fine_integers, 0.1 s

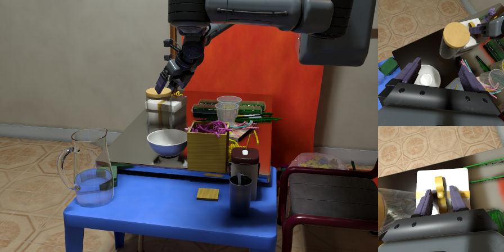R 594 -296 620, 57 -2 -82, -4 -100 -1, 42. L 508 -29 732, 48 -39 -79, -63 -77 0, 94. Base. Camera 172 1297 1105, 19 -92 -36, -98 -20 -1
59366,-29569,62043,29945,-629,9350,4245,50823,-2933,73237,26173,-9319,9046,9400,0,0,0

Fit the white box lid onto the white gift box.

58359,-29784,64243,29943,-639,9357,4245,50799,-2945,73224,26173,-9318,9043,9400,5,-7,-1
